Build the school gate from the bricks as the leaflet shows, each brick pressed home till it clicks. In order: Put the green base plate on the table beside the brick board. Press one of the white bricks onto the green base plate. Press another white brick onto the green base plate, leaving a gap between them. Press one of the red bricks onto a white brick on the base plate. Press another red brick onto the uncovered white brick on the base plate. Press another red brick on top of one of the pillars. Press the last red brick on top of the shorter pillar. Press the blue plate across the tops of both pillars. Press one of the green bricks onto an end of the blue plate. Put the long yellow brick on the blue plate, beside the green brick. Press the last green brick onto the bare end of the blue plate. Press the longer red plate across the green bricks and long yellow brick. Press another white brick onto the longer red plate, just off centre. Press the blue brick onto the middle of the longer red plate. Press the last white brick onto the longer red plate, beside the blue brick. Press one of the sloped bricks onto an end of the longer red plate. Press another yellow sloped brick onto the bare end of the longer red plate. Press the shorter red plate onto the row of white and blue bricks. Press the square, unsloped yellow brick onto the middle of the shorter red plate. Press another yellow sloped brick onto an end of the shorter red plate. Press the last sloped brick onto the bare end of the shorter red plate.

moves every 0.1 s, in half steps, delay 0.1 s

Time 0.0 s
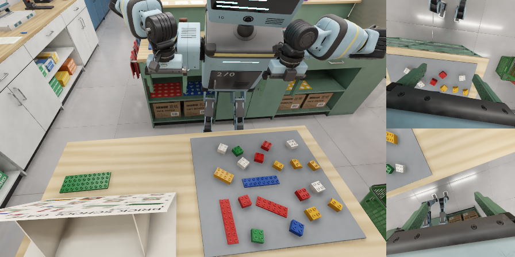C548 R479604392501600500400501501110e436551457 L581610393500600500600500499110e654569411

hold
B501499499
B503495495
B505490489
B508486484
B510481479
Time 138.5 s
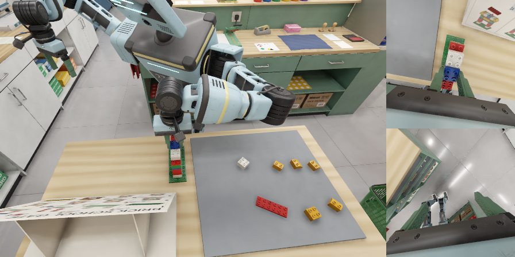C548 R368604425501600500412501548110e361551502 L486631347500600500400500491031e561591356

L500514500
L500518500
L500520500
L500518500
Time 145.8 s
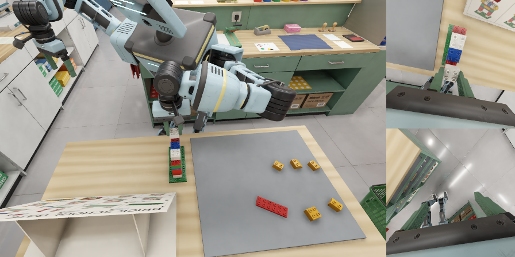C548 R368604425501600500412501548110e361551502 L485624356500600500400500491031e560587356

L503522497
L501526497
L501522497
L501514497
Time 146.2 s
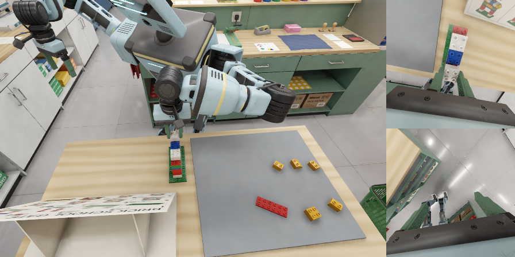C548 R368604425501600500412501548110e361551502 L485629355500600500400500491031e561589356

L499508498
L499506498
L499504498
L500504500
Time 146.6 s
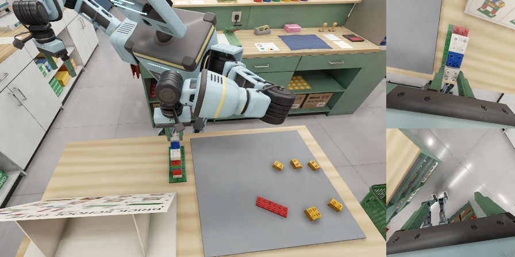C548 R368604425501600500412501548110e361551502 L486631355500600500400500491031e561590356

L500506500
L500512500
L500514500
L500518500
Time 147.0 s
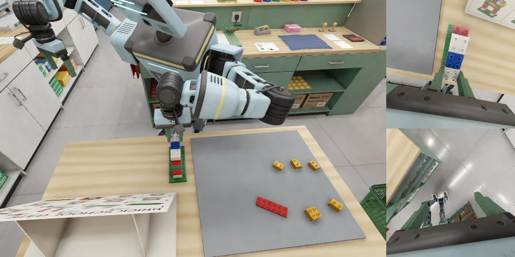C548 R368604425501600500412501548110e361551502 L486632355500600500400500491031e561590356

L500522500
L500518500
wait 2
L500510500
L500502500500500500510
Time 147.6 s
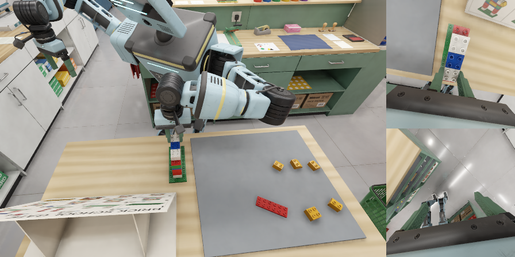C548 R368605425501600500412501548110e361551502 L486632355500600500400500491031e561591356

hold
L500500500
hold
L500496500
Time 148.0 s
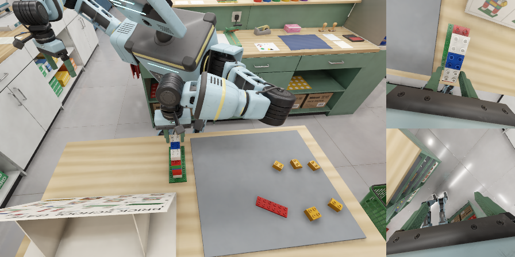C548 R368604425501600500412501548110e361551502 L486632355500600500400500491041e561591356

L500484500
L502468499
L519452499500504500500
L543446495500508500500e533478517
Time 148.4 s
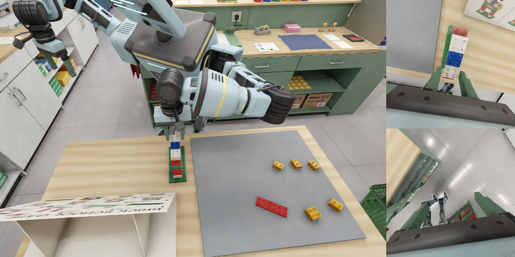C548 R368604425501600500412501548110e361551502 L487626355500600500400500492041e562589357

L572472490500516500500
L594504488500520500500
L604524484502522499500
L604526484502524499500
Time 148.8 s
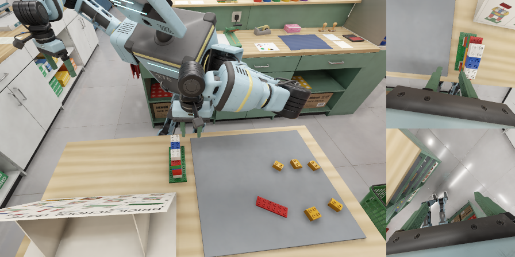C548 R368604425501600500412501548110e361551502 L506624352499600500400499506041e578592364

L602528486499524498500
L602526486499522498500
L602528486500522500500
L602528485500524500500
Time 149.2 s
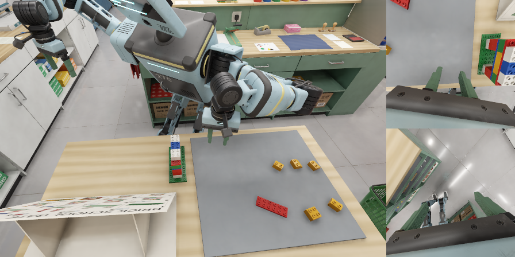C548 R368604425501600500412501548110e361551502 L528630350500600500403500523041e596599378

L602528485499524498500
L602528485499524498500
L600528485500524500500
Re500500500 L600526485500524500500e538522567
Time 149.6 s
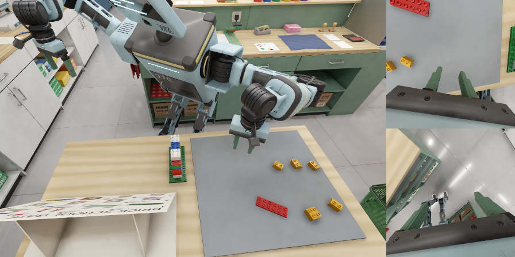C548 R368604425501600500412501548110e361551502 L551636347500600500409500540041e608603393

L602526485500522500500
L600528485500522500500
L596528487499524498500
L585526487497524499500
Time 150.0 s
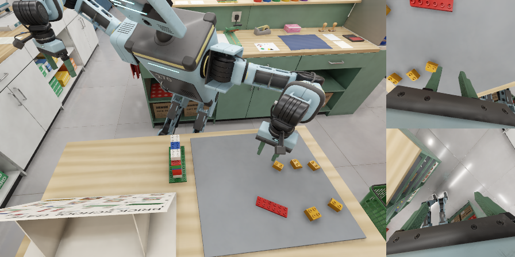C548 R368604425501600500412501548110e361551502 L573642344500600500417499556041e613607406

L563518490497518499500e511508526
L538512493500512500500e505508513
L516506498500508500500e502504506
Le502500504
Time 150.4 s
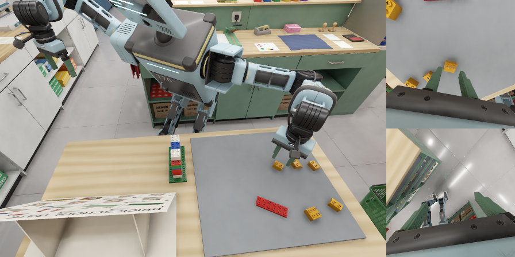C548 R368604425501600500412501548110e361551502 L582645343499600500423499564041e614608410

hold
hold
L500508500
L500518500
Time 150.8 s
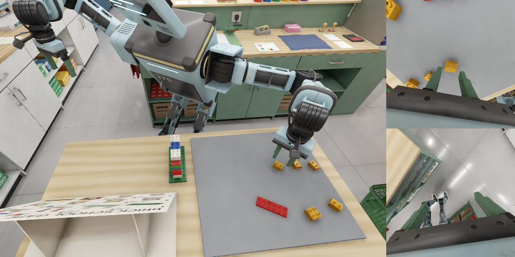C548 R368604425501600500412501548110e361551502 L582646343500600500423500564041e615608411

L500526500
L500528500
L500526500
L500522500
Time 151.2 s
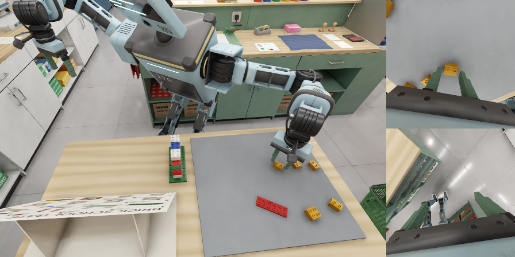C548 R368604425501600500412501548110e361551502 L582652343500600500424500564041e615608412

L500514500
L500508500
L500504500
hold
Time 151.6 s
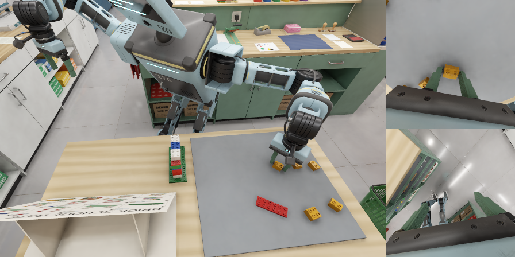C548 R368604425501600500412501548110e361551502 L582654343500600500423500564041e615608412

L500500500500500500460
hold
hold
hold
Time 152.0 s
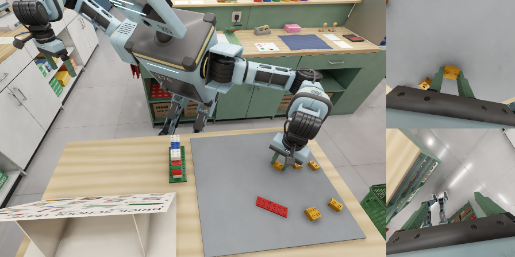C548 R368604425501600500412501548110e361551502 L582654343500600500423500564031e615608412

L500498500
Re498500501 L500484500e498506496
L500466500e497506493
L492438501500496500500
L481418506500490500500
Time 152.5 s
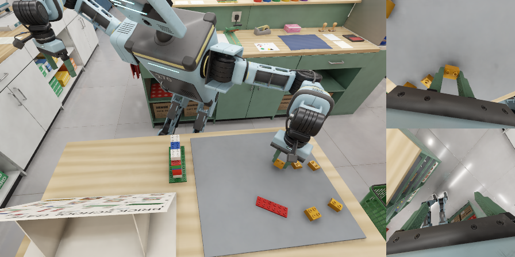C548 R368604424501600500412501548110e361551502 L582646343500600500423500563031e615608410

L447428513502484499500
L415452519502480499500
L397468522502478499500
L391476525500476500500
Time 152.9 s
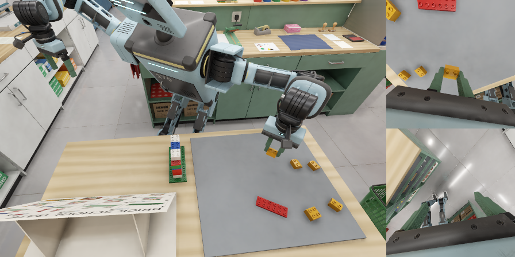C548 R368605425501600500412500548110e361551502 L565634346500600500414500552031e612605402

L393480524500476500500
L391480525501478502500
L393478524501478502500
L393480524500476500500
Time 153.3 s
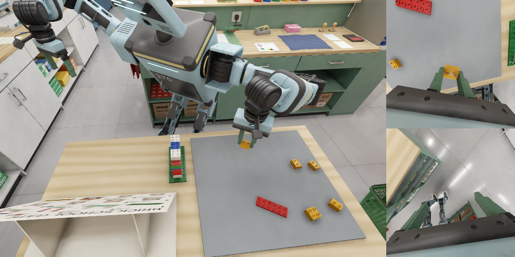C548 R368604425501600500412500548110e361551502 L542630351500600500407500536031e604602387

L393480524500476500500
L391478525501476502500e429472427
L393478524501476502500e423466432
L393480524500476500500e413466434
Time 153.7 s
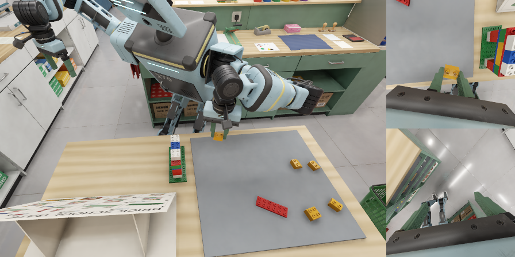C548 R368604424501600500412500548110e361551502 L518625356500600499402500519031e589596371

L391482525500476500500e403468438
L391486525501476502500e404466449
L399498524501476502500
L411506521501478502500
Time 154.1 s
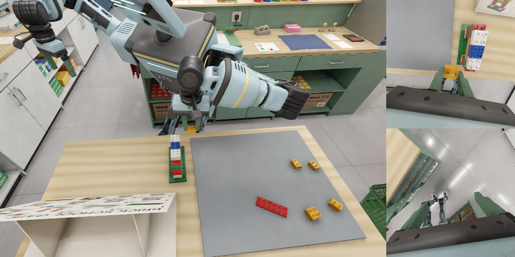C548 R368605425501600500412500548110e361551502 L495622361501600500400501501031e568589359

L432508514501482502500
L458508508500486500500
L482506503
L496502502
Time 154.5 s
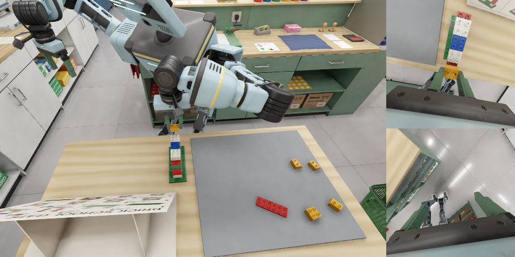C548 R368604425501600500412500548110e361551502 L485624363501600500400501491031e558588356

hold
hold
hold
hold
L499512498
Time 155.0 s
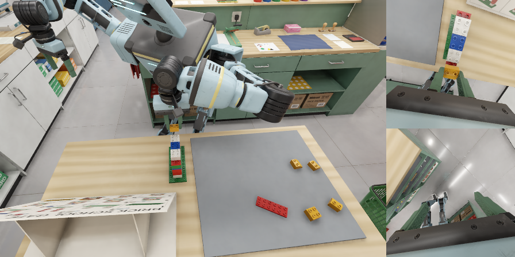C548 R368604425501600500412501548110e361551502 L485624363501600500400501491031e558588356

L499524498
L501528497
L501522497
L499514498
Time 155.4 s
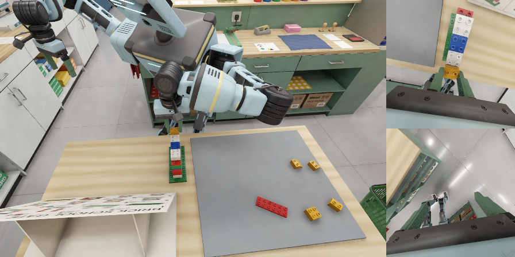C548 R368604424501600500412501548110e361551502 L485629363501600500400501491031e559590355

L499508498
L499506498
hold
L500506500
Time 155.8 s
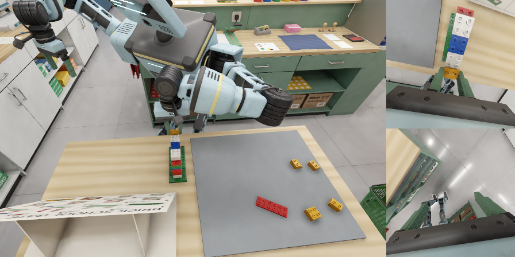C548 R368604425501600500412501548110e361551502 L485631362501600500400501491031e559591355

L500508500
L502510499
L502516499
L502522499
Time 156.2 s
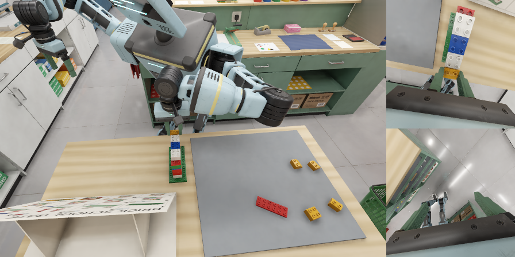C548 R368604425501600500412501548110e361551502 L485631362501600499400500491031e559591355

L502526499
L500528500
hold
hold
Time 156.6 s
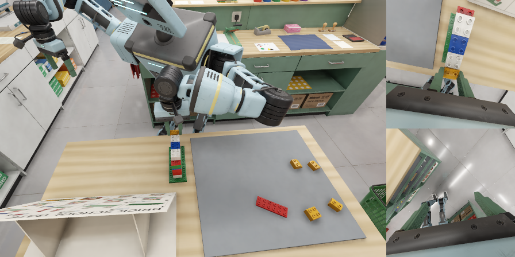C548 R368604425501600500412501548110e361551502 L485631363501600498400501491031e559591355

L502514499
L502504499
L502498499
L502494499
